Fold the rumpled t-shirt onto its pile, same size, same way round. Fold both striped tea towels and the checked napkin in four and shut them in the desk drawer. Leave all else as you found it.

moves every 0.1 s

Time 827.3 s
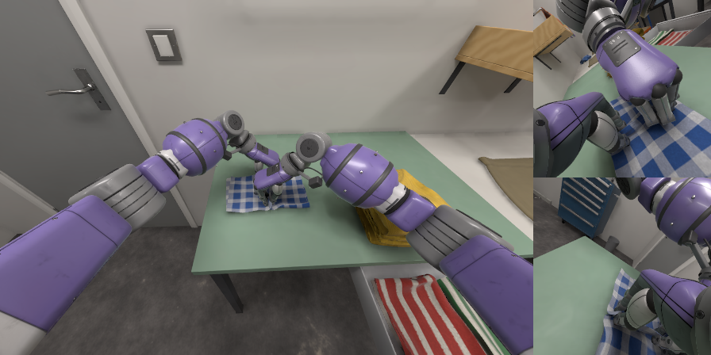C545 R499608329497600500400497503000t515535625i521549625m503549625r487547622e576571279 L500608352502600500400502502000t514462625i521448626m504448625r488453622e440558291 E500545

hold
R500503500
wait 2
R500500500 L500499501
R500496500 L500495501
R500489500500500499500 L500490500
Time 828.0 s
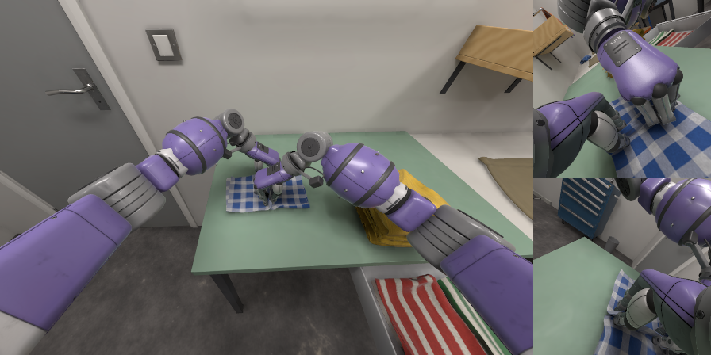C545 R499607328497600500400497503000t515535625i521549625m503549625r487547622e576571279 L500607352502600500400502502000t514462625i521448626m504448625r488453622e440558291 E500545

R500484499 L500485500500500501500
R500483499e502489505 L500483500
R500484500500499499500 L500483500500500501500
R500483500 L500482500
R499484499 L500484500500500501500
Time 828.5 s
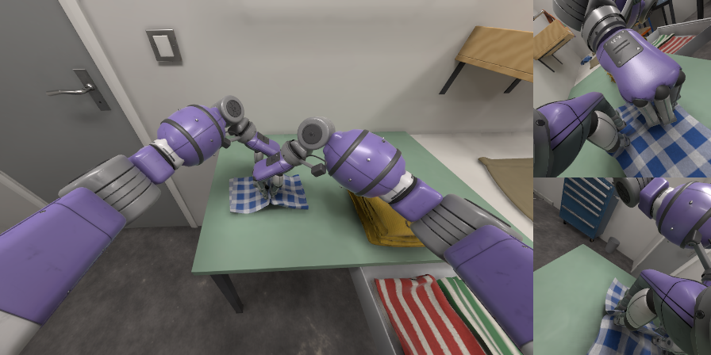C545 R499598328499600501400499502000t515535625i521549625m503549625r487547622e576566282 L500598351501600500400501502000t514462625i521448626m504448625r488453622e439555292 E500545

R500486500499500499500 L500486501
R500490500 L500490500
R500495500 L500495500
hold
hold
hold
